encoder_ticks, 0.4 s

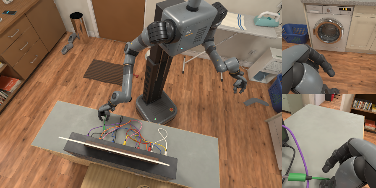R joints -42 13 23 99 -14 -56 132, 130 -648 53, 41 -26 -87, -69 -71 -11, 6, tips 17 31 124, 25 62 125, 6 44 75, -13 40 67. L joints -13 25 -26 126 -19 -81 115, 482 239 207, 48 -30 -83, -35 -93 14, 12, tips 17 -27 123, 25 -66 125, 6 -44 75, -13 -40 67. Torso joints 837. Base. Camera 594 -684 1076, -43 31 -85, 52 85 5
1569,2193,2306,3174,1893,1410,3554,6,17,31,124,25,62,125,6,44,75,-13,40,67,1906,2335,1747,3477,1830,1131,3353,12,17,-27,123,25,-66,125,6,-44,75,-13,-40,67,837,0,0,2048

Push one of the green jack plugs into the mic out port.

1578,2190,2304,3154,1883,1423,3560,6,17,31,124,25,62,125,6,44,75,-13,40,66,1906,2335,1747,3477,1830,1131,3353,12,17,-26,123,25,-66,125,6,-44,74,-13,-40,67,837,0,0,2048
